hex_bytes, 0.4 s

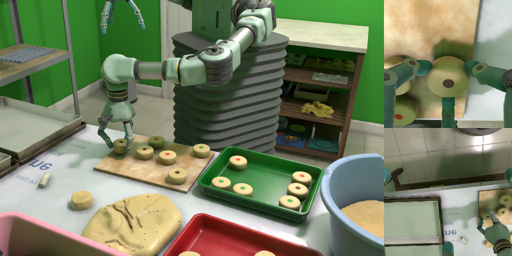R -250 316 1410, 0 100 0, 51 0 -86, 142, tips 0 -82 147, 71 41 147, -71 41 147. L -209 604 1086, 0 100 0, -99 0 -15, 46, tips 0 31 146, 26 -15 146, -27 -15 146. Base. Camera 649, 1 45 89, 100 -2 0

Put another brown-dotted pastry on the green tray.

8017FB8008008008000008008008008008008008008008009AA4DE6BA7FE80B6B8C9A800800800800800800800800800800800800
